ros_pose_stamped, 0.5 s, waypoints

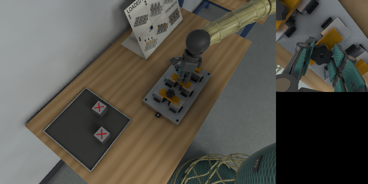R 569 -250 102, -1 0 -100, 43 -90 -1, 37. Base. Camera 497 289 855, 24 -40 -88, -84 -55 2
pose: {position: {x: 0.5687, y: -0.2505, z: 0.1020}, orientation: {x: -0.975, y: -0.221, z: 0.003, w: 0.002}}
gripper: {position: 0.0366}
base: {forward: 0.0000, left: 0.0000, turn_left: 0.000}

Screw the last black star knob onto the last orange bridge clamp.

pose: {position: {x: 0.5667, y: -0.2496, z: 0.1015}, orientation: {x: -0.961, y: 0.278, z: 0.006, w: 0.003}}
gripper: {position: 0.0249}
base: {forward: 0.0001, left: 0.0000, turn_left: 0.000}
